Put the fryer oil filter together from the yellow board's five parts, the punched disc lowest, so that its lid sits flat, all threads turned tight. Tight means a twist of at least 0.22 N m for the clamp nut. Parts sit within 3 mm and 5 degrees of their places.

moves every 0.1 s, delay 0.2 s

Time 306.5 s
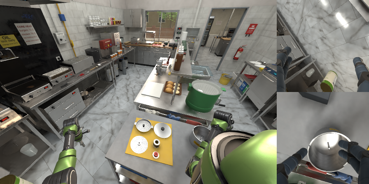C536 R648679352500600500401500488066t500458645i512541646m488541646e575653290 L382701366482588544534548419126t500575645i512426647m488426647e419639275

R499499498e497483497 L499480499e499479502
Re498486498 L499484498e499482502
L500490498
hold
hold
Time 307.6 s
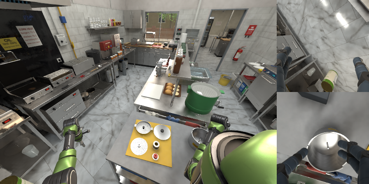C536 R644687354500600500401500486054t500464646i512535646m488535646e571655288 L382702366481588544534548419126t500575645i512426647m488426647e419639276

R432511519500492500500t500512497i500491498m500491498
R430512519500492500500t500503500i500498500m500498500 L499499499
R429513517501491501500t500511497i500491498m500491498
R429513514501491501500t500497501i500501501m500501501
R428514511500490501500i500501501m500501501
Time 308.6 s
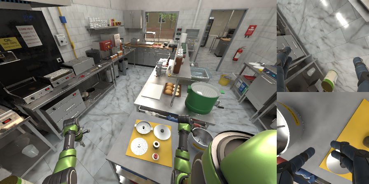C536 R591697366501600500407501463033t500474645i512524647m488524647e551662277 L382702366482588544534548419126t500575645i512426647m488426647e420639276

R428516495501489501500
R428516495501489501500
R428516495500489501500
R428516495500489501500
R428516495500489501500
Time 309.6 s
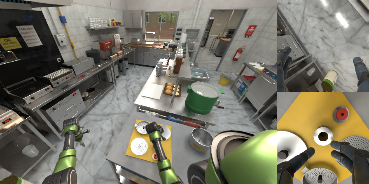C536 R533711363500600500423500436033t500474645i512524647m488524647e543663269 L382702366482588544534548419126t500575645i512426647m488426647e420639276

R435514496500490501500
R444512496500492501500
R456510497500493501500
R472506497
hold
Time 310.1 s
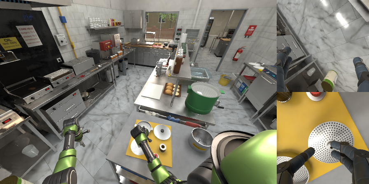C536 R507717362500600500432500427033t500474645i512524647m488524647e538662274 L382702366482588544534548419126t500575645i512426647m488426647e420639276

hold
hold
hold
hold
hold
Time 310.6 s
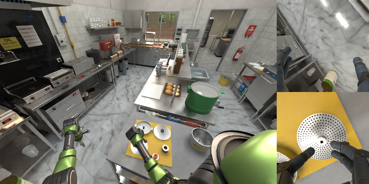C536 R502718362500600500434500425033t500474645i512524647m488524647e536662275 L382702366482588544534548419126t500575645i512426647m488426647e420639276

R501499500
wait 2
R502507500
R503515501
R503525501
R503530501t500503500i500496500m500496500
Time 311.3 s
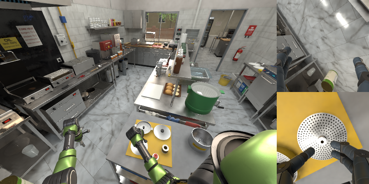C536 R502720362500600500434500425033t500474645i512524647m488524647e536662275 L382702366482588544534548419126t500575645i512426647m488426647e420639276

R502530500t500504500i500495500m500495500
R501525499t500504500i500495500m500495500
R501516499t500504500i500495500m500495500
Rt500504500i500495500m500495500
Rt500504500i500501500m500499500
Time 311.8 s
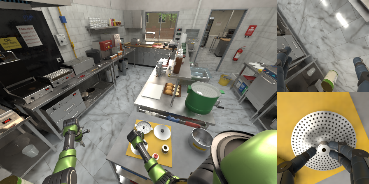C536 R503731363500600500434499425024t500479645i512520647m488520647e536661276 L382702366482588544534548419126t500575645i512426647m488426647e420639276

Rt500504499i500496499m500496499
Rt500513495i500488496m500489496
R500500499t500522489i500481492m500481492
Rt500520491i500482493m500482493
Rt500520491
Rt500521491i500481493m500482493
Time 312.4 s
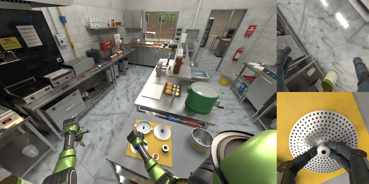C536 R503732363500600500434500425018t500482644i512517646m488517646e536661276 L382702366482588544534548419126t500575645i512426647m488426647e420639276

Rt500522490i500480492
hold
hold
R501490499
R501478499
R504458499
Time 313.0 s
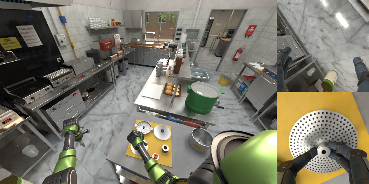C536 R503731363500600500434499425017t500482644i512517646m488516646e536661276 L382702366482588544534548419126t500575645i512426647m488426647e420639276

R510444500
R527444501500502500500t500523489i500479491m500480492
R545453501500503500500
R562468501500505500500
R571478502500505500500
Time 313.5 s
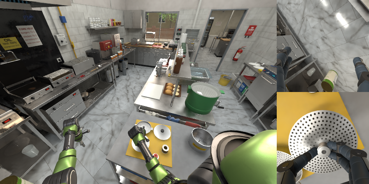C536 R510713363499600500433500426017t500482644i512517646m488516646e539662273 L382702366482588544534548419126t500575645i512426647m488426647e420639276

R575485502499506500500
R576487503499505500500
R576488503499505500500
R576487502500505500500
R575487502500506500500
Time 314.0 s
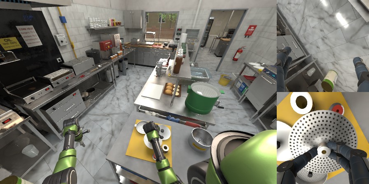C536 R538706364498600499428498431017t500482644i512517646m488516646e544663269 L382702366482588544534548419126t500575645i512426647m488426647e420639276

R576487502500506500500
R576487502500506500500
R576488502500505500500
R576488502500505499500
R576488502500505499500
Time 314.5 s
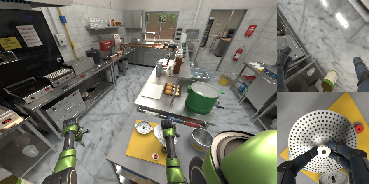C536 R568702365497600499423497437017t500483644i512517646m488516646e548663270 L382702366482588544534548419126t500575645i512426647m488426647e420639276

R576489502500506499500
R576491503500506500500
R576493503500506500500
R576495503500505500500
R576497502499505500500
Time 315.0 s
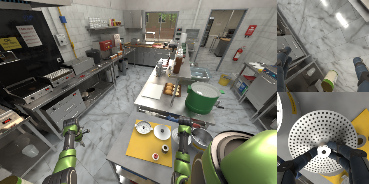C536 R599698367497600499418496443017t500483644i512517646m488516646e555661279 L382702366482588544534548419126t500575645i512426647m488426647e420639276

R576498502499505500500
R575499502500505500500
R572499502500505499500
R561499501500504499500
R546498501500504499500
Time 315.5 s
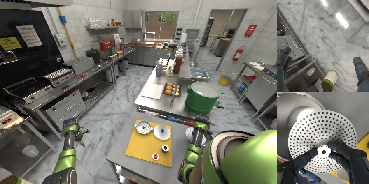C536 R629698368495600498414495448017t500483644i512517646m488516646e568656290 L382702366482588544534548419126t500575645i512426647m488426647e419639275

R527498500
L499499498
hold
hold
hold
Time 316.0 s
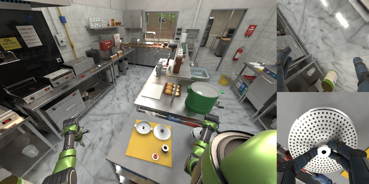C536 R641698369496600498413495451017t500483644i512517646m488516646e574652294 L382701366482588544534548419126t500575645i512426647m488426647e419639275

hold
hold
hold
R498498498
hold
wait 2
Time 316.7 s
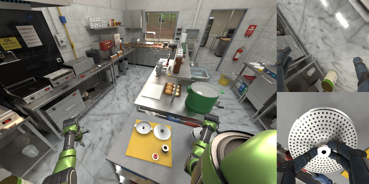C536 R641698369496600498413496451017t500483644i512517646m488516646e574652294 L382701366482588544534548419126t500575645i512426647m488426647e419639275

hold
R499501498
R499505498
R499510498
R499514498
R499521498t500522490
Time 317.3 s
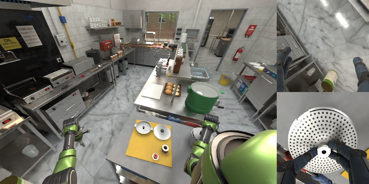C536 R641700368496600498413496451017t500483644i512517646m488516646e574652294 L382701366482588544534548419126t500575645i512426647m488426647e419639275

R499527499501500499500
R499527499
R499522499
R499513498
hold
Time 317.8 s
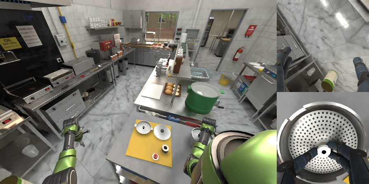C536 R641710369497600498413496452017t500482644i512517646m488516646e573653293 L382701366482588544534548419126t500575645i512426647m488426647e419639275

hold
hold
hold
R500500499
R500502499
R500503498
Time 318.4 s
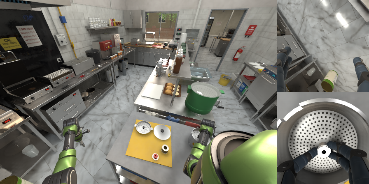C536 R641712368497600498413497451017t500482644i512517646m488516646e573653293 L382701366482588544534548419126t500575645i512426647m488426647e419639275

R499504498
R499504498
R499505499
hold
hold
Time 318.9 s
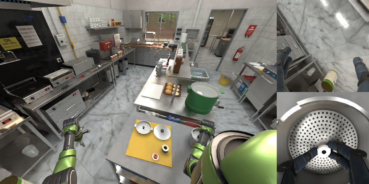C536 R641714368497600498413497451017t500482644i512517646m488516646e573653293 L382701366482588544534548419126t500575645i512426647m488426647e419639275

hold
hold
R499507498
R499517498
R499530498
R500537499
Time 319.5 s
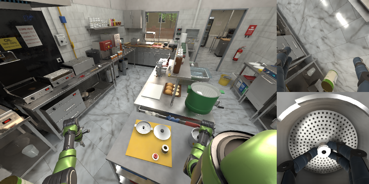C536 R641716368497600498413497451017t500482644i512517646m488516646e573653293 L382701366482588544534548419126t500575645i512426647m488426647e419639275

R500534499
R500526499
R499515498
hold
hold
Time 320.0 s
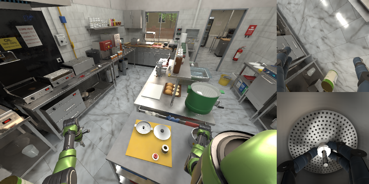C536 R641729368497600498413496452017t500482644i512517646m488516646e575652295 L382701366482588544534548419126t500575645i512426647m488426647e419639275

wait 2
Rt500511496i500489496m500490496
R500498499t500499500i500499500m500499500
Rt500499500i500501500m500501500
Rt500498500i500503500m500503500
Rt500497500i500504500m500503500
R499497499t500492500i500509500m500509500
R499489499t500492501i500508500m500509500
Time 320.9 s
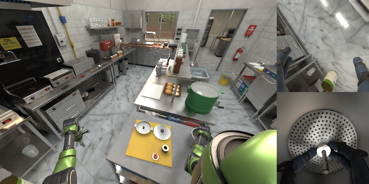C536 R641730368497600498413497452024t500479644i512520647m488520646e575651295 L382701366482588544534548419126t500575645i512426647m488426647e419639275

R499479498t500495501
R499462498i500502500m500503500
R499447498t500499500
R500435499
R497432498t500495500i500504500m500504500
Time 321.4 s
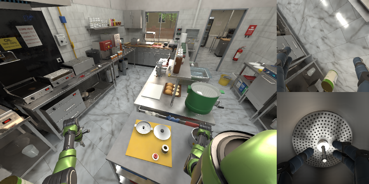C536 R641720368497600499413497451039t500472645i512528647m488528647e573653293 L382701366482588544534548419126t500575645i512426647m488426647e419639275

R485436497t500487500i500512500m500512500
R471444496i500512500m500512500
R453461495i500509500
R440477493
R432492492500500500500
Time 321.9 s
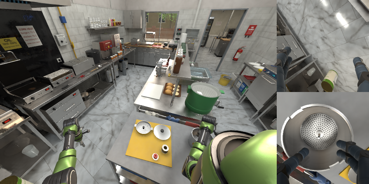C536 R634697368497600499413497451063t500459645i512539647m488539647e569655291 L382701366481588544534548419126t500575645i512426647m488426647e419639276

R429499492t500499500
R429503492
R429506492500500500500
R429509492
R430512493500500500500
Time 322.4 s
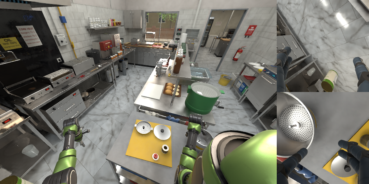C536 R606696366498600499413498451065t500458645i512541647m488540647e557660281 L382701366482588544534548419126t500575645i512426647m488426647e420639276

R431515493
R431517493500500500500
R431519493
R432520493501500500500
R432520493
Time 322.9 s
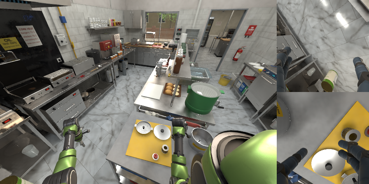C536 R578702363499600499413499452065t500458645i512541647m488540647e549663272 L382701366482588544534548419126t500575645i512426647m488426647e420639276

R432520492
R433519493500499500500
R436518493
R447515495500500500500
R460511496
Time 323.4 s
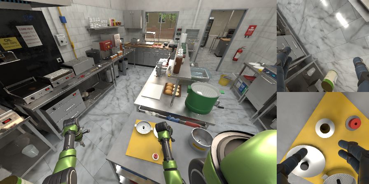C536 R552710361500600500413500451065t500458645i512541647m488540647e545663267 L382701366482588544534548419126t500575645i512426647m488426647e420639276

R476506497
hold
hold
hold
hold
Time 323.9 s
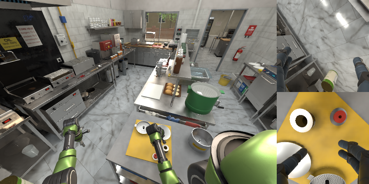C536 R541713360500600500413500451065t500458645i512541647m488540647e545663267 L382701366482588544534548419126t500575645i512426647m488426647e420639276

hold
hold
R501499500
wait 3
R508500496
R516500493
R527500487
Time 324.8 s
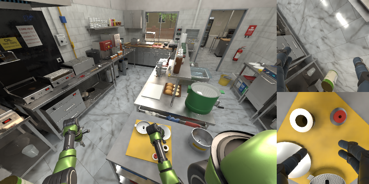C536 R541713361500600500413499451065t500458645i512541647m488540647e545663267 L382701366482588544534548419126t500575645i512426647m488426647e420639276

R535499484
R541499481
R541501482501500499500
R531509486
R519518491
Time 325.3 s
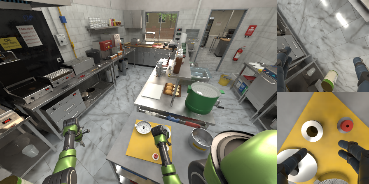C536 R553713356499600500413499451065t500458645i512541647m488540647e546664260 L382701366482588544534548419126t500575645i512426647m488426647e420639276

R508525495
R503528498t500504500i500496500m500496500
R501527499t500512500i500488500m500488500
R500523499500500500500t500512500i500488500m500488500
R500515499t500503500i500497500m500498500
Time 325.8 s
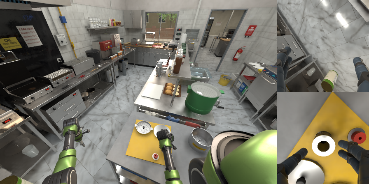C536 R559721353500600500413500451061t500460645i512539647m488539647e546664258 L382702366482588544534548419126t500575645i512426647m488426647e420639276

Rt500509498i500494499m500494499
Rt500520494i500486496m500486496
Rt500526492i500481495m500481495
Rt500524492
Rt500526491i500478494m500478494
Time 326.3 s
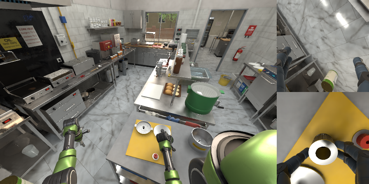C536 R559726353500600500413500451047t500468645i512532646m488532646e546664258 L382701366482588544534548419126t500575645i512426647m488426647e420639276

hold
Rt500526492
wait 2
R500491498
R501480499
R503461499
R508447500
R522443503
